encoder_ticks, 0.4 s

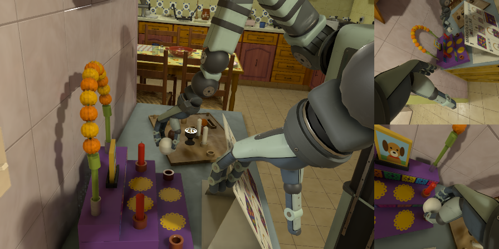R joints 134 3 -3 125 17 18 58, 459 -291 186, 10 22 -97, 55 -82 -13, 35, tips 13 15 104, 18 63 106, 3 63 105, -10 58 102. L joints 141 31 19 85 -1 -52 -79, 546 204 377, 0 0 -100, -28 96 0, 81, tips 13 10 103, 18 -89 104, 3 -89 105, -11 -90 102. Torso joints 821. Base. Camera 770 446 614, -41 -81 -41, -91 41 8
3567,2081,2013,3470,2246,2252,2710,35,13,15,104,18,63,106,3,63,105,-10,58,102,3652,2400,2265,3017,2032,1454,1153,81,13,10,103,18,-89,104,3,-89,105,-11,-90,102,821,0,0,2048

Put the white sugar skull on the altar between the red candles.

3529,1968,2127,3304,2378,2008,2982,20,14,26,103,17,56,104,3,59,104,-10,58,102,3652,2400,2265,3017,2032,1454,1153,81,13,10,103,18,-89,104,3,-89,105,-11,-90,102,821,0,0,2048
